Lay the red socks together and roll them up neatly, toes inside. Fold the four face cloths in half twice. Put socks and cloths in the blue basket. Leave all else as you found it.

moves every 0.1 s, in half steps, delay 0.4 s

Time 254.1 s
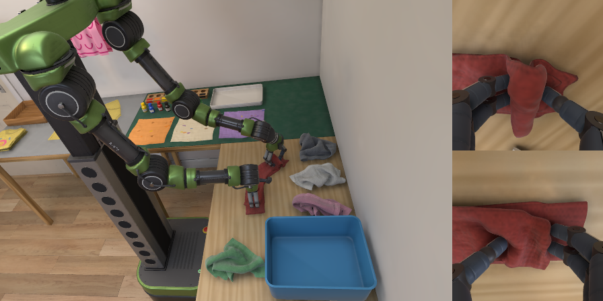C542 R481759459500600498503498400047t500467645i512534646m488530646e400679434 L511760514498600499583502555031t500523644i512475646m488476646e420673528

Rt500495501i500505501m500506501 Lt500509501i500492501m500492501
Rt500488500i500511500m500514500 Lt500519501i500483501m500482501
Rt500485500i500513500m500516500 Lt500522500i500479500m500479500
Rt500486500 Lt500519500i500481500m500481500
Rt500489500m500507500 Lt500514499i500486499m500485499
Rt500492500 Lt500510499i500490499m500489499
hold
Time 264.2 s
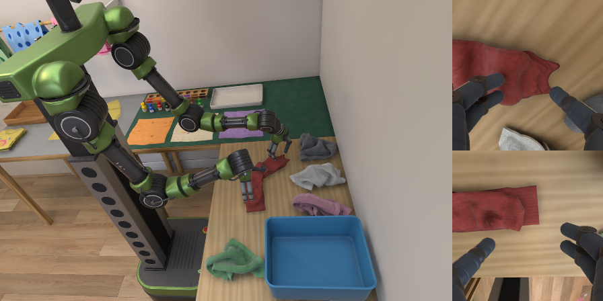C542 R478734452500600498502498400078t500452646i512547647m488547647e394700432 L517752517495600497583506555053t500534646i512465647m488464647e421692530

R487482466500510500500 L497516500t500496499i500503499m500503499
R487482466500510500500 L497518500t500501500i500501500m500501500
R485484465501510498500 L497518500
R485484465501510498500 L500518500t500504501
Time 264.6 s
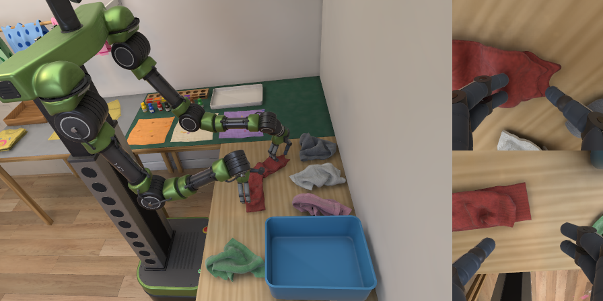C542 R476731447500600499496499400078t500452646i512547647m488547647e392700431 L517754517494600496583507555043t500530646i512470647m488470647e422692530

R485486463502510501500 L500516500
R486486461502510501500 L497512500
R485488458500510500500 L497508500
R485490458500510500500 L497506500
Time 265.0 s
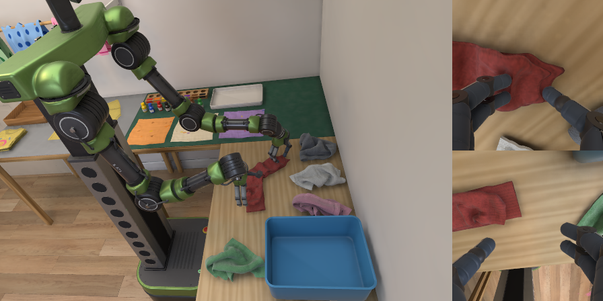C542 R473727440500600499489499401078t500452646i512547647m488547647e390701429 L517757517494600496583507555038t500528645i512472646m488472646e422692530

R484490457500510500500 L497504500
R483492454500510500500
R483494454500510500500
R485496455500510500500
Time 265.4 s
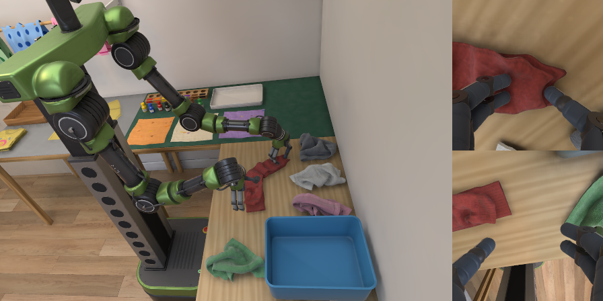C542 R471725433500600500483500401078t500452646i512547647m488547647e388701428 L517760517494600496583507555040t500529645i512472646m488472646e422691530

R490498469500508500500
hold
hold
R497500500
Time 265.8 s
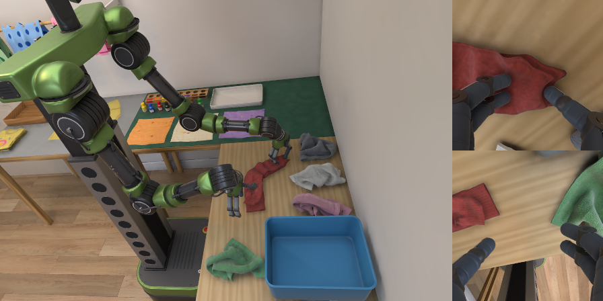C542 R469724426500600500478500402078t500452646i512547647m488547647e387702427 L517760517494600496583507555039t500529645i512472646m488472646e422691530

Lt500501501
Lt500498500i500503500m500503500
L496502499t500497500i500502500
L492504497t500497500i500503500
L491504496i500501500
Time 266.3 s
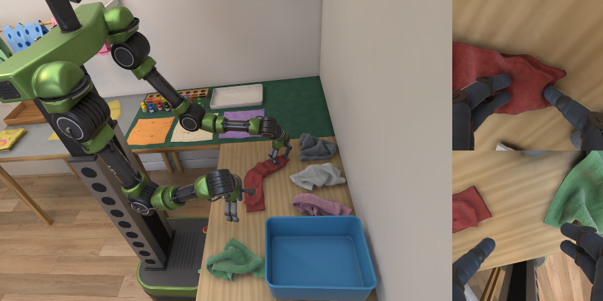C542 R468724422500600500474501403078t500452646i512547647m488547647e386702426 L517760517494600496583507555039t500529645i512472646m488472646e422691530

L491504496t500494498i500505499m500505499
L491504496t500489497i500509498m500509498
L491502496t500488497i500509498m500510498
L492502497t500490497i500508498m500508498
L494500498t500493499i500507499m500507499
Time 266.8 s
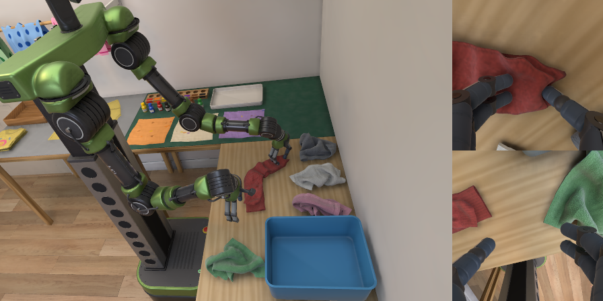C542 R468724422500600500474500403078t500452646i512547647m488547647e386702426 L517760517495600496583507555034t500526645i512475646m488475646e422692530

L494500498t500495499i500506499m500506499
Lt500496499
Lt500496499i500505499m500505499
Li500504500
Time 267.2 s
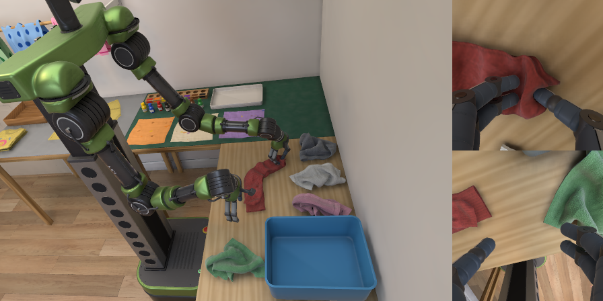C542 R468724422500600500474500403078t500452646i512547647m488547647e386702426 L516760516494600496583507555014t500514642i512483644m488484644e421692530

Lt500497500
Lt500496500i500503500m500503500
L497500500t500496499i500504499m500504499
Lt500495499m500505499
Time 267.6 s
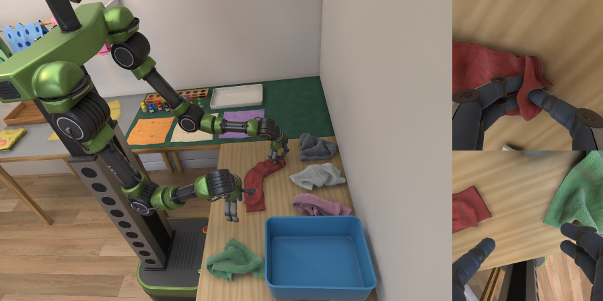C542 R468724422500600500474500403078t500452646i512547647m488547647e386702426 L515760516494600496583507555003t500509641i512489644m488490644e421692530

Li500505499
Lm500505499
Lt500495498i500505499
Lt500494498i500506499m500506499
Li500506498
Lm500506498
Lt500493497i500506498m500507498
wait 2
L502494504505500493500
L505486506507500486500
L505480506511500481500i500506498
L504478505512500479500t500492497
L502478504514500480500i500506498
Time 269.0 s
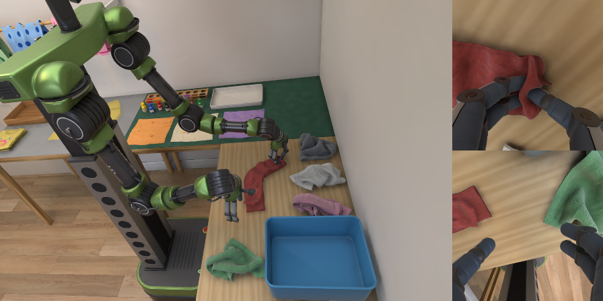C542 R467724422500600500475500403078t500452646i512547647m488547647e386702426 L515760516494600496583507555001t500509643i512491645m488491645e421692530

R497498500 L500480503514500480500
L500482500515500479500i500507498
L497484498515500474500m500507497
L494486498518500471500
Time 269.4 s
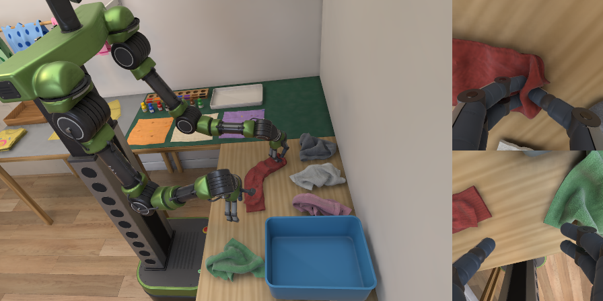C542 R468724422500600500475500403078t500452646i512547647m488547647e386702426 L517757517506600504583493555000t500509643i512491645m488491645e416695530

L492486497519500469500
L492488497521500470500t500491496
L491490496519500472500
L492492494519500472500
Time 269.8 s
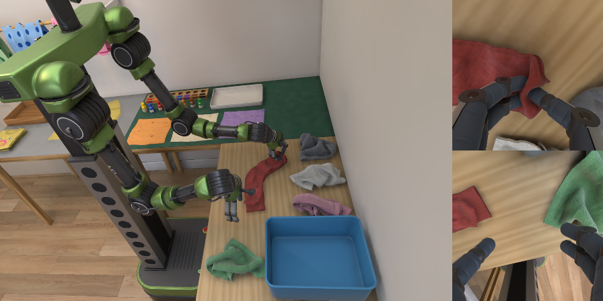C542 R468724422500600500474500403078t500452646i512547647m488547647e386702426 L517754517518598512581478554000t500509643i512492645m488491645e412696529

L491496496518500471500
L491498496517500473500
L489502495515500474500
L487502494516500477500
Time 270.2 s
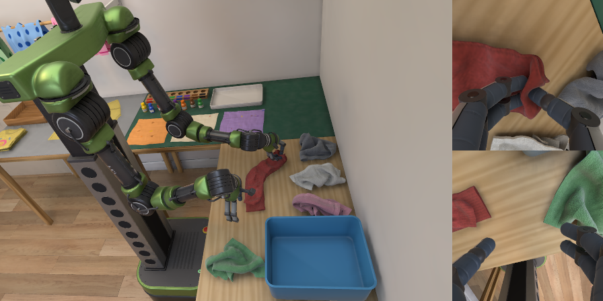C542 R467724422500600500474500403078t500452646i512547647m488547647e386702426 L516752516535591523576458550000t500509643i512492645m488492645e405698529

L486504493516500477500
L486506493515500479500
L484506491513500478500
L484508491513500478500
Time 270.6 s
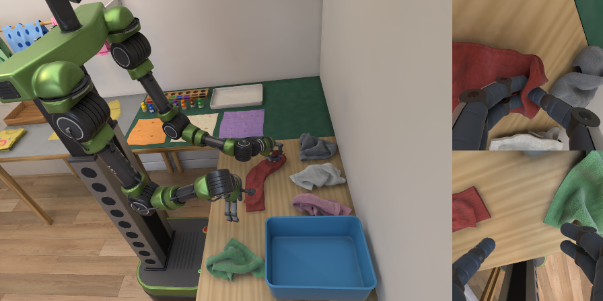C542 R468724422500600500475500403078t500452646i512547647m488547647e386702426 L515752516549581532568442545000t500509643i512492645m488492645e401700529

L482512490515500479500
L481514489515500479500i500506497
L481514489515500479500
L486508493509500484500
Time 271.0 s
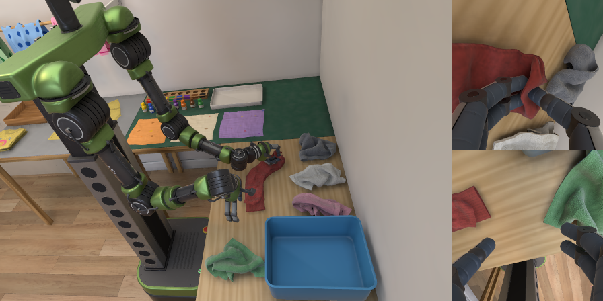C542 R468724422500600500475500403078t500452646i512547647m488547647e386702426 L513752514559571539559429539000t500508643i512492645m488492645e399700528

hold
hold
hold
hold
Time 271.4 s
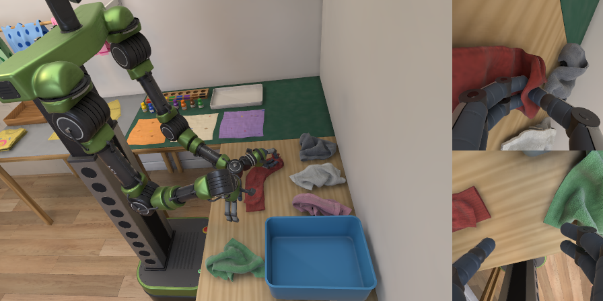C542 R468724422500600500475500403078t500452646i512547647m488547647e386702426 L510755512567559545549419532000t500508643i512492645m488492645e399700527

hold
hold
L498498503
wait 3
L494500498
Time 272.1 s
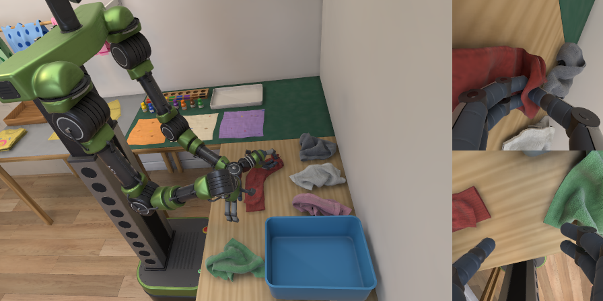C542 R468724422500600500474500403078t500452646i512547647m488547647e386702426 L510755512569557545548418532000t500508643i512492645m488492645e399700526

L489500495
L486500493
L486498493
L486498493
L486498493t500492497
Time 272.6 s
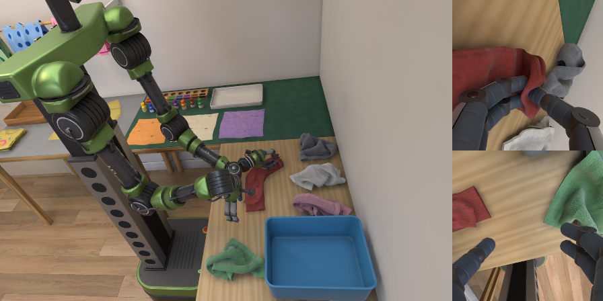C542 R468724422500600500475500403078t500452646i512547647m488547647e386702426 L509755512568557545548418532000t500508643i512492645m488492645e399700526

L487498494t500500499i500498500m500499500
L489496495t500514502i500485502m500486502
L491494496499500502500t500524502i500476502m500477502
L491494496498500503500t500523502i500478501m500478501
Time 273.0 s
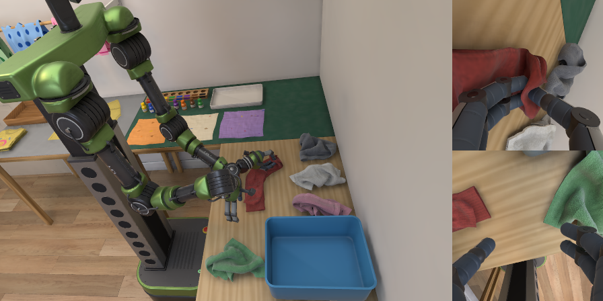C542 R468724422500600500475500403078t500452646i512547647m488547647e386702426 L507755511568557545548418532000t500508643i512492645m488492645e398700526

L492492497497500505500
L492492497495500507500i500492500m500492500
L492492497495500507500i500493500m500494500
L492492497495500507500m500495500
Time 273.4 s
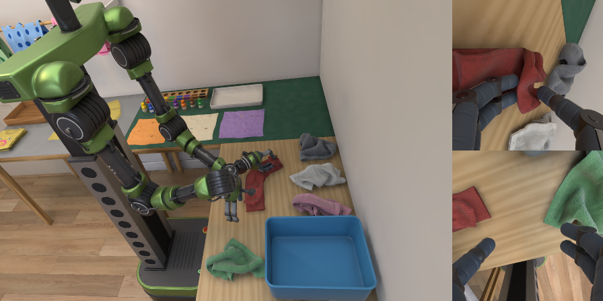C542 R468724422500600500475500403078t500452646i512547647m488547647e386702426 L506754509568558545548418532031t500524645i512477647m488477647e397700526

L492492497497500505500i500496500
L492494497495500507500m500499500
L492494497492500511500i500501500m500501500
L492496497487500518500i500502500
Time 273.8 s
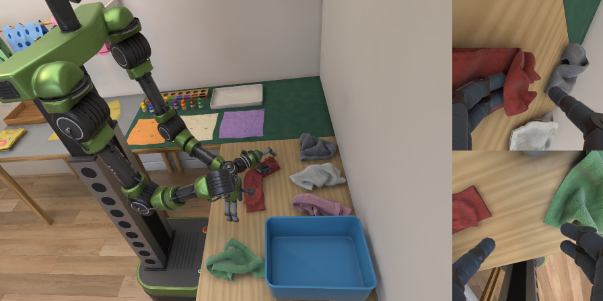C542 R468724422500600500475500403078t500452646i512547647m488547647e386702426 L505753509566562543551421534050t500534646i512467647m488467647e395701527

L492496497485500521500
L492498497486500524500m500501500
L492500497486500524500i500501500
L492500497484500523500
